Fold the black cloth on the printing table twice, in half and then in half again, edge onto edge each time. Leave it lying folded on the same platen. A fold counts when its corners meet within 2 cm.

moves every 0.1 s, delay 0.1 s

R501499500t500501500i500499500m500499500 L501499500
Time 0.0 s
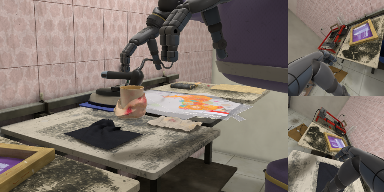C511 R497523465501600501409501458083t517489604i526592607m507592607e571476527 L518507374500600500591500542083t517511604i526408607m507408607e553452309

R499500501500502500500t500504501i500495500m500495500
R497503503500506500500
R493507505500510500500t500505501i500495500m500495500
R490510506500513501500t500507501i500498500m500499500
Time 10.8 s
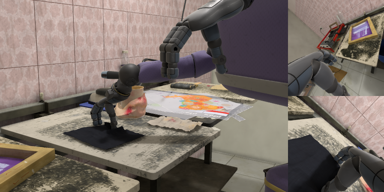C511 R467575499499600501428498569072t518492605i526580606m507580606e558513484 L518513374500600500591500542083t517511604i526408607m507408607e572495319

R500501502t500504500
R499500502t500506501
R500496502t499508501
R501491501t499508501
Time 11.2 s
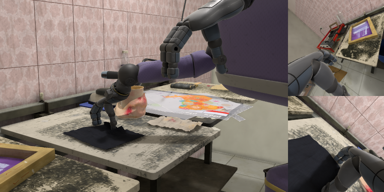C511 R466574500499600502428498569068t518496605i526580606m507580606e558513485 L518514374500600500591500542083t517511604i526408607m507408607e572495319

R501482500
R502476499500500500500
R502482500t499500500
R501492500
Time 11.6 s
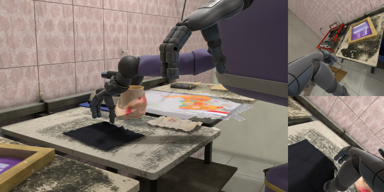C511 R467567500499600502428498569063t517501605i526580606m507580606e560513486 L518513374500600500591500542083t517511604i526408607m507408607e572495319

hold
hold
R505500501500503500500t500501500i500499500m500499500
R510502503500507500500
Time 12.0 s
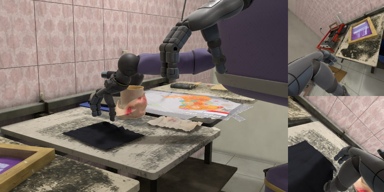C511 R467567500499600502429498571064t517500605i526580606m507580606e560513485 L518513374500600500591500542083t517511604i526408607m507408607e572495319

R513506504500509500500
R512509504500508501500
R508512502500505501500
R503513500500502500500
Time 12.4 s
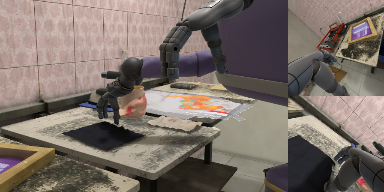C511 R471571502498600502437498578062t517501605i526579606m507579606e562514482 L518513374500600500591500542083t517511604i526408607m507408607e572495319

R500511500
R501508500
R502504499
hold
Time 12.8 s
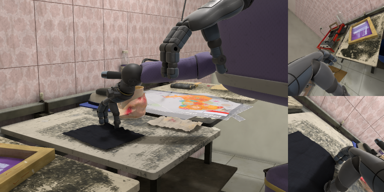C511 R471574502498600502438498578063t516501605i526579606m507579606e561514481 L518513374500600500591500542083t517511604i526408607m507408607e572495319

Rt501501501
R502504500t501501501
hold
Rt502495500i500506500m500506500
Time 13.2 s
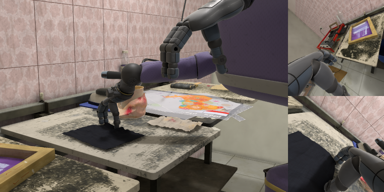C511 R471574502499600501438498578063t516500606i526579606m507579606e560514482 L518514374500600500591500542083t517511604i526408607m507408607e572495319

R502503500t502491499i500509500m500509500
R502503501t502489498
R501502501t502491498i500505500m500505500
R501502501t502493498
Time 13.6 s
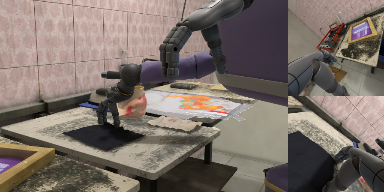C511 R471575502499600501438499578080t517492605i526587606m507587606e560514482 L518514374500600500591500542083t517511604i526408607m507408607e572495319

R500501501t501496498
R500501502t501498499
R500500502t501501500
R500499502t503503501
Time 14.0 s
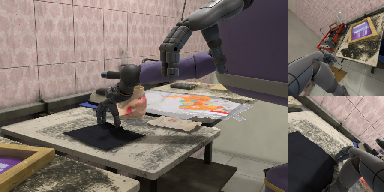C511 R470575503499600501438498578083t517488603i526588607m507588607e559514482 L518513374500600500591500542083t517511604i526408607m507408607e572495319

R500495501t503505501
R501489500t502506501
R502481500t500504502e503499506
R502476500t497502502
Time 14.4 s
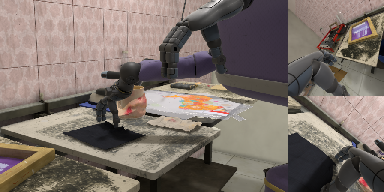C511 R470571504499600502438498578080t520493604i526588607m507588607e560513483 L518514374500600500591500542083t517511604i526408607m507408607e572495319

R501483499t497500501
R501493499t498499500
hold
hold
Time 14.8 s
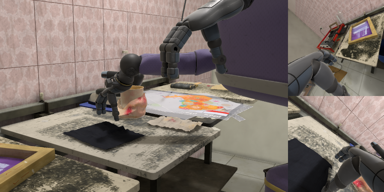C511 R470567503499600502438498578081t517492605i526588607m507588607e561513484 L518513374500600500591500542083t517511604i526408607m507408607e572495319

R503500498t500506500i500494500m500494500
R505501497500501500500i500490500m500490500
R505501496i500495500m500495500
R505502495500502500500t499505500i500495500m500495500
R505503496t500505501i500497500m500498500e502500499
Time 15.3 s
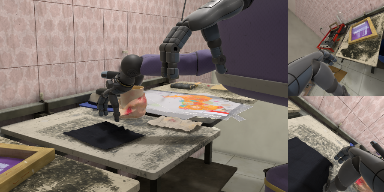C511 R471568502499600502439498579067t517498605i526581607m507581607e562514482 L518513374500600500591500542083t517511604i526408607m507408607e572495319

R504504497t500516501i500489500m500494500e501499504
R503505498t500505500i500497500m500499500e500498506
R502506499t500513500i500491500m500496500e499498506
R502505500t500494499i500503500m500502500e498499503
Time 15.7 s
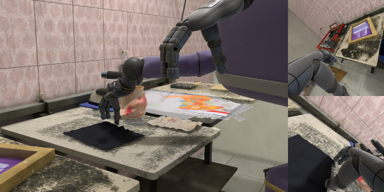C511 R473571501499600502440498580051t517509606i526576607m507576607e562513485 L518513374500600500591500542083t517511604i526408607m507408607e572495319

R501505500i500503500e498500500
R501505500m500504500e498500499
R501505500e498500499
R501505500t500498500
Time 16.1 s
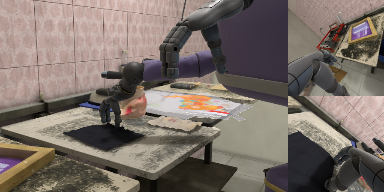C511 R473573501499600502440498580058t517504606i526578607m507578607e562513485 L518513374500600500591500542083t517511604i526408607m507408607e572495319

R501505500
hold
R502504499
hold
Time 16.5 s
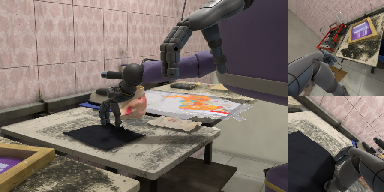C511 R472574501499600501440498580060t516502605i526578607m507578607e561513485 L518513374500600500591500542083t517511604i526408607m507408607e572495319

R503504499
Rt502494500i500506500m500506500
R502503500t502489500i500509500m500509500
R501503502t502488499i500508500m500508500
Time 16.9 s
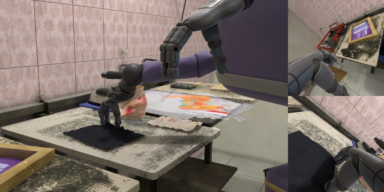C511 R472574502499600501439498580069t516498606i526583607m507583607e561513485 L518514374500600500591500542083t517511604i526408607m507408607e572495319

R500503502t502490498
R500502502t501494498
R500501502
R499501503
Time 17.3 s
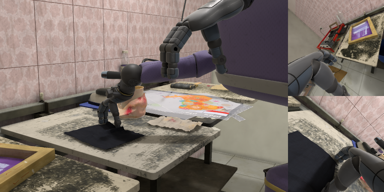C511 R471575503499600501440498580082t517489604i526587607m507587607e560513485 L518514374500600500591500542083t517511604i526408607m507408607e572495319

R499500503t501500499
R499500503t501502500
Rt500504501
Rt502505502m500501500
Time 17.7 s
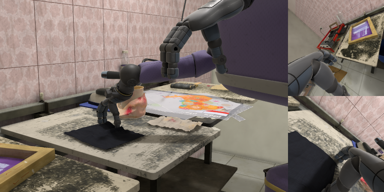C511 R470575504499600502439498580083t518488603i526587607m507587607e559513486 L518513374500600500591500542083t517511604i526408607m507408607e572495319

Rt502506502
Rt503508502
Rt502509502
R501498501
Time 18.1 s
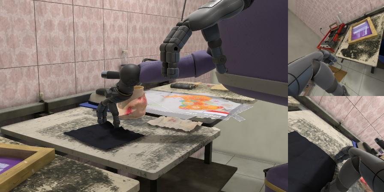C511 R470575504499600501439498580079t519493605i526587607m507587607e559512486 L518513374500600500591500542083t517511604i526408607m507408607e572495319

R501495501
R501490501t499503500
R502486500t497499501
R502482499t497496501
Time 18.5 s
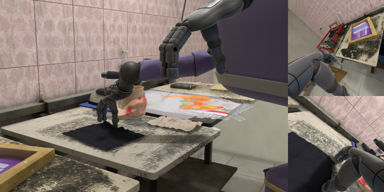C511 R470571504499600502440498580075t519497606i526587607m507587607e560512486 L518514374500600500591500542083t517511604i526408607m507408607e572495319

R501482499
R501488500
Rt500499500
hold
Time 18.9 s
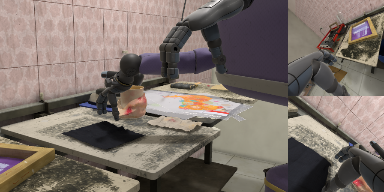C511 R470567504499600502440498580079t517493605i526587607m507587607e561512487 L518513374500600500591500542083t517511604i526408607m507408607e572495319

hold
R501499496501496500500t500511500i500489500m500489500
R502500492501491501500
R502500490500489501500t500510500i500489500m500489500
R502500490500489501500t500502500i500498500m500500499
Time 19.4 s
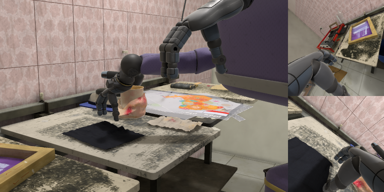C511 R471567502498600502433497574060t517503606i526578607m507578607e563512489 L518513374500600500591500542083t517511604i526408607m507408607e572495319

R502500491501489501500t500515499i500489498m500494499
R502500491501489500500t500506500i500496500m500498500
R502500491500488500500t501519498i500486498m500493499
R502500491500488501500t500495500i500501500m500501500
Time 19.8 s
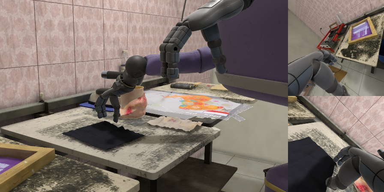C511 R471568498497600503421496562044t517512606i526572606m507572606e565510492 L518513374500600500591500542083t517511604i526408607m507408607e572495319

R501501491500489501500e502496511
R501502492500491501500e500496510
R501505495500494500500
R502507497500497500500
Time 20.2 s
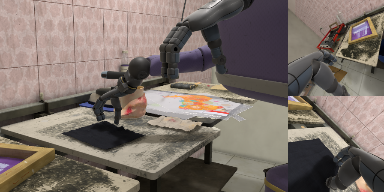C511 R471569495496600502413495549049t517508606i526573606m507573606e566509496 L518513374500600500591500542083t517511604i526408607m507408607e572495319

R501508499
R501508499
R501507499
R501507500
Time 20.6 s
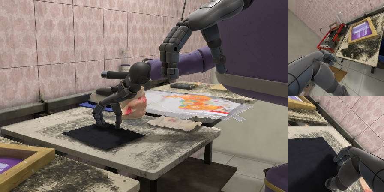C511 R471573494496600502412495547050t517507606i526573606m507573606e565510494 L518513374500600500591500542083t517511604i526408607m507408607e572495319

hold
hold
hold
R502504502501504500500t501490500i500510500m500510500
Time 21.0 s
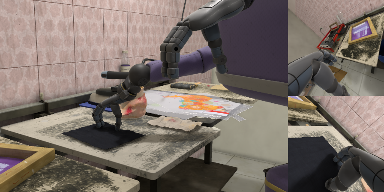C511 R470574494496600502412495547051t516506606i526573606m507573606e564509494 L518513374500600500591500542083t517511604i526408607m507408607e572495319

R502504504501508500500t501489499
R503504505500512500500t501488499
R504504505500515501500t501490499
R504503505501516501500
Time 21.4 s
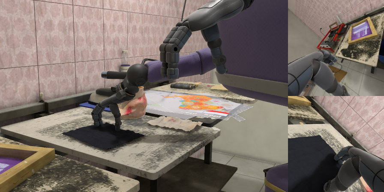C511 R470574496496600502419496559070t516497605i526582606m507582606e563512489 L518514374500600500591500542083t517511604i526408607m507408607e572495319

R505503505501516500500
R505503506500515500500
R505503505499514499500t501500500
R504503503499510499500t502501500
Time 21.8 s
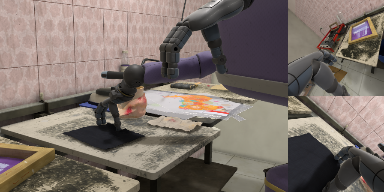C511 R471574499497600503434496575076t516492605i526583606m507583606e561514482 L518513374500600500591500542083t517511604i526408607m507408607e572495319

R503503501499506499500t501503500
R503502501500503500500t502505501
R502499500t502506501
R502494501501501500500t502506501
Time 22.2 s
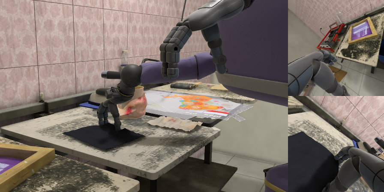C511 R472575499499600501440499580075t516492604i526583606m507583606e561514481 L518513374500600500591500542083t517511604i526408607m507408607e572495319

R502488501t502506501
R502481500t500503501
R502478499t499500500e503499506
R502485500
